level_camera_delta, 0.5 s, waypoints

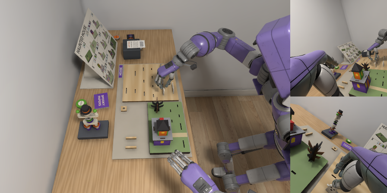R 98 789 700, -5 99 -11, -98 -7 -19, 14, tips 15 33 125, 24 61 126, 6 61 125, -10 40 66. L 141 657 231, -10 82 57, 68 47 -56, 96, tips 15 12 123, 21 -106 124, 4 -106 125, -13 -107 122. Base. Camera 887, 0 78 62, 100 0 0

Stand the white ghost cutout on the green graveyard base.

R504518512499520499499t500500500i500500500m500500500r500500499 L500500500 B500500500
